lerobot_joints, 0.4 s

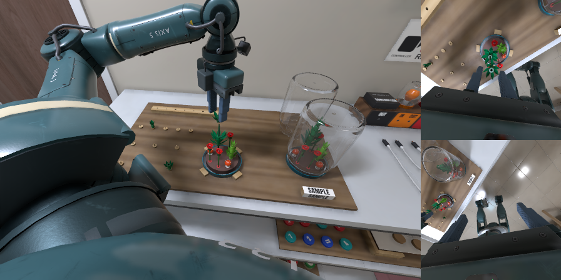R joints 154 13 -126 72 -28 100 -136, 408 -85 1274, 0 0 -100, 0 -100 0, 110. L joints 100 75 -82 121 -79 104 37, 358 323 1027, 0 0 -100, -18 -98 0, 36. Torso joints 364. Base. Head 47 44. Camera 85 60 1296, 49 52 -70, 73 -69 0
{"right_j1.pos": 154.4, "right_j2.pos": 12.8, "right_j3.pos": -125.6, "right_j4.pos": 72.4, "right_j5.pos": -28.4, "right_j6.pos": 100.5, "right_j7.pos": -135.6, "right_grip.pos": 100, "left_j1.pos": 100.0, "left_j2.pos": 75.0, "left_j3.pos": -81.9, "left_j4.pos": 120.9, "left_j5.pos": -78.6, "left_j6.pos": 103.8, "left_j7.pos": 37.1, "left_grip.pos": 33, "t1.pos": 364.2, "forward.pos": 0.0, "left.pos": 0.0, "turn_left.pos": 0.0, "pan.pos": 46.8, "tilt.pos": 44.1}

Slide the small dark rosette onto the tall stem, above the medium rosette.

{"right_j1.pos": 154.4, "right_j2.pos": 12.9, "right_j3.pos": -125.6, "right_j4.pos": 72.4, "right_j5.pos": -28.4, "right_j6.pos": 100.5, "right_j7.pos": -135.6, "right_grip.pos": 100, "left_j1.pos": 99.2, "left_j2.pos": 75.1, "left_j3.pos": -82.3, "left_j4.pos": 120.3, "left_j5.pos": -79.6, "left_j6.pos": 103.0, "left_j7.pos": 36.2, "left_grip.pos": 32, "t1.pos": 364.2, "forward.pos": 0.1, "left.pos": -0.1, "turn_left.pos": 0.0, "pan.pos": 46.7, "tilt.pos": 44.1}
